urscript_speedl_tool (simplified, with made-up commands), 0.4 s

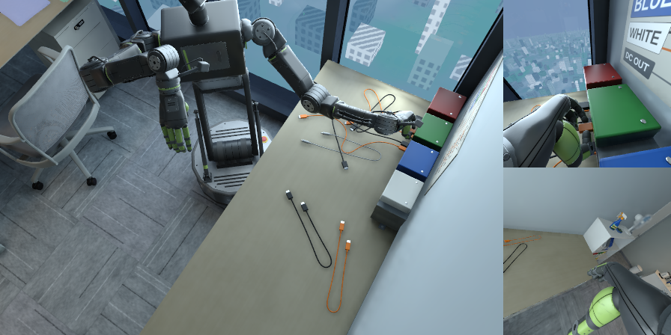R -273 1001 624, 0 100 0, 10 0 -100, 96, tips 15 -12 123, 21 106 124, 4 106 125, -13 107 122, -28 104 102. L 505 1376 808, 47 86 -18, -37 1 -93, 6, tips 14 -33 106, 18 -63 110, 6 -45 63, -10 -43 56, -22 -42 51. Base. Camera 1526, -7 89 44, 100 8 0

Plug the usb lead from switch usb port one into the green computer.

right: speedl(in_tool([-0.002, -0.002, -0.001, 0.00, 0.00, 0.00]), a=5)
right: rq_move(0)
right: set_thumb([0.000, 0.000, 0.000])
right: set_index([0.000, 0.000, 0.000])
right: set_middle([0.000, 0.000, 0.000])
right: set_ring([0.000, 0.000, 0.000])
right: set_little([0.000, 0.000, 0.000])
left: speedl(in_tool([-0.007, -0.007, -0.055, 0.00, 0.00, 0.00]), a=5)
left: rq_move(207)
left: set_thumb([0.004, 0.015, 0.001])
left: set_index([-0.002, -0.016, -0.006])
left: set_middle([0.000, 0.003, 0.025])
left: set_ring([-0.002, 0.003, 0.013])
left: set_little([0.001, 0.007, 0.012])
set_base([0.000, 0.001, -0.002])
